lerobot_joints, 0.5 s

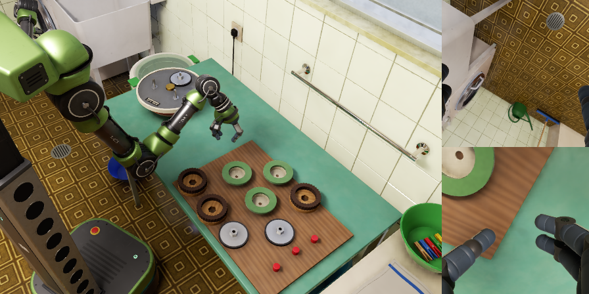R joints 19 14 112 -34 -100 -133, 503 -425 942, 2 1 -100, -18 98 0, 40, tips 0 -29 146, 12 28 146, -12 28 147. L joints 41 37 76 -30 -114 -46, 532 686 953, 33 34 -88, -94 6 -33, 126, tips 0 75 145, 12 -74 147, -12 -74 147. Torso joints 614. Base. Camera -372 -949 1981, 58 36 -73, 53 -85 0
{"right_j1.pos": 18.8, "right_j2.pos": 13.5, "right_j3.pos": 111.7, "right_j4.pos": -33.9, "right_j5.pos": -100.2, "right_j6.pos": -132.7, "right_grip.pos": 32, "right_thumb_x.pos": 0.0, "right_thumb_y.pos": -29.4, "right_thumb_z.pos": 145.6, "right_index_x.pos": 11.5, "right_index_y.pos": 28.0, "right_index_z.pos": 146.4, "right_middle_x.pos": -11.5, "right_middle_y.pos": 28.2, "right_middle_z.pos": 146.6, "left_j1.pos": 41.0, "left_j2.pos": 36.5, "left_j3.pos": 76.2, "left_j4.pos": -29.9, "left_j5.pos": -113.6, "left_j6.pos": -45.9, "left_grip.pos": 100, "left_thumb_x.pos": 0.0, "left_thumb_y.pos": 75.2, "left_thumb_z.pos": 145.4, "left_index_x.pos": 11.5, "left_index_y.pos": -74.1, "left_index_z.pos": 146.5, "left_middle_x.pos": -11.5, "left_middle_y.pos": -74.1, "left_middle_z.pos": 146.5, "t1.pos": 613.9, "forward.pos": 0.0, "left.pos": 0.0, "turn_left.pos": 0.0}

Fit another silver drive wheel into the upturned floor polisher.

{"right_j1.pos": 36.8, "right_j2.pos": 13.3, "right_j3.pos": 109.1, "right_j4.pos": -32.2, "right_j5.pos": -95.7, "right_j6.pos": -134.9, "right_grip.pos": 32, "right_thumb_x.pos": 0.0, "right_thumb_y.pos": -30.0, "right_thumb_z.pos": 145.5, "right_index_x.pos": 11.5, "right_index_y.pos": 28.2, "right_index_z.pos": 146.3, "right_middle_x.pos": -11.5, "right_middle_y.pos": 28.4, "right_middle_z.pos": 146.6, "left_j1.pos": 41.0, "left_j2.pos": 36.5, "left_j3.pos": 76.2, "left_j4.pos": -29.9, "left_j5.pos": -113.6, "left_j6.pos": -45.8, "left_grip.pos": 100, "left_thumb_x.pos": 0.0, "left_thumb_y.pos": 75.2, "left_thumb_z.pos": 145.4, "left_index_x.pos": 11.5, "left_index_y.pos": -74.1, "left_index_z.pos": 146.5, "left_middle_x.pos": -11.5, "left_middle_y.pos": -74.1, "left_middle_z.pos": 146.5, "t1.pos": 613.9, "forward.pos": 0.0, "left.pos": 0.1, "turn_left.pos": 0.0}
